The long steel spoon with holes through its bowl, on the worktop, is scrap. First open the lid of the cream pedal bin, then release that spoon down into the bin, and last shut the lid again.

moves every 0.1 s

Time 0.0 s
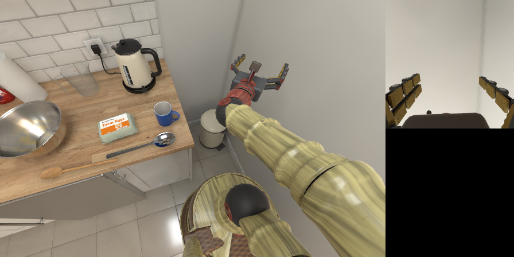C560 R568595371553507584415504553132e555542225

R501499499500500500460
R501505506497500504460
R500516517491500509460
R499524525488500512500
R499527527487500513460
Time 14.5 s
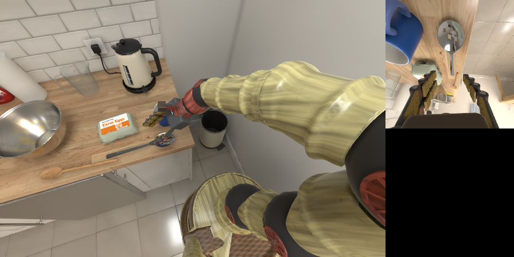C560 R467638324429570492527516405067e548526255

R502499499
R502499499500500500500
hold
hold
hold
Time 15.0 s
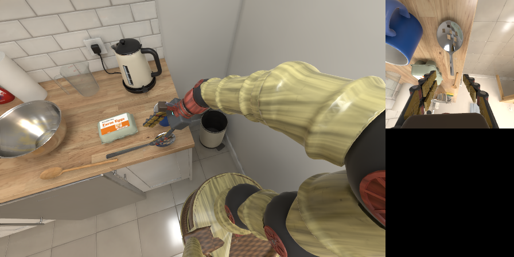C560 R467638324429570492527516405066e548526255

hold
R502498500
hold
hold
hold
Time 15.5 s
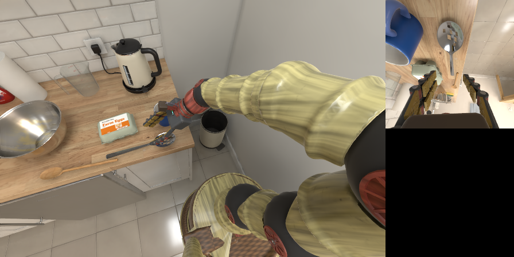C560 R467638324429570492527516405066e548526255

R493514499500500500466
R484529498500499500500
R482535499
R486532499
R491527498501500500500
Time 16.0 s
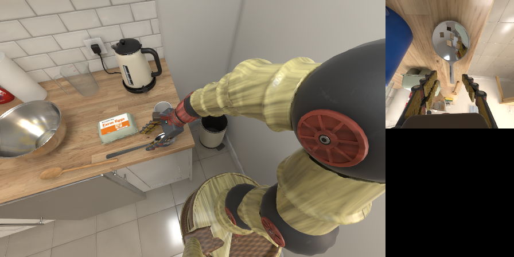C560 R460653324429570490529516405059e542527268

R496522498
R499518499
R500515500
R500508500
R501506498500501500468
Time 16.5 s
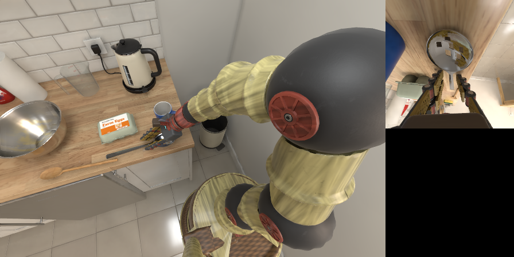C560 R458659325428569491528518406033e538530275

R501506498499500499500
hold
hold
hold
hold
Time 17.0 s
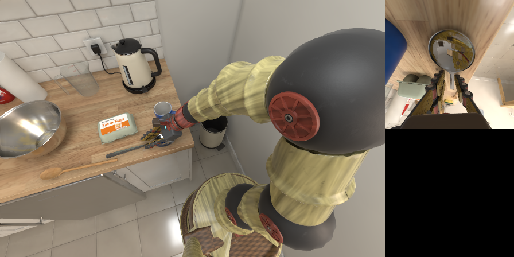C560 R458659325428569492528519406021e538530275

hold
hold
hold
R503507493
hold
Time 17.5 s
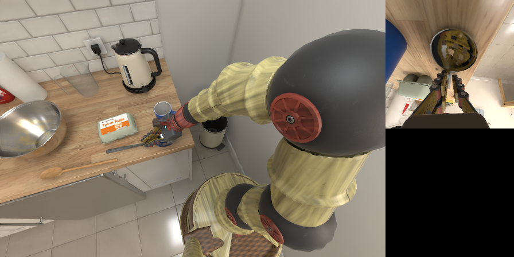C560 R458659325428569492528519406012e538530275

hold
hold
hold
hold
hold
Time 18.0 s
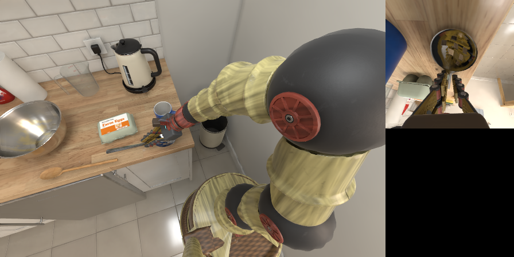C560 R458659325428569492528519406012e538530275

hold
hold
R502506496
R502501496
R502494496
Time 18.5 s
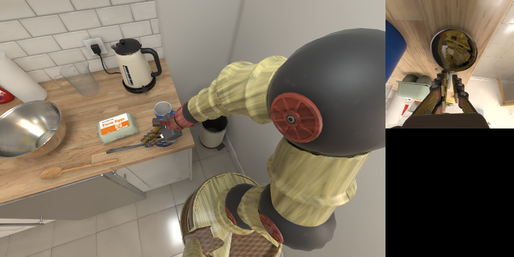C560 R459659324429570491529517406012e538529274

R501485497
R501475499
R502469499
R502469499
R501480500
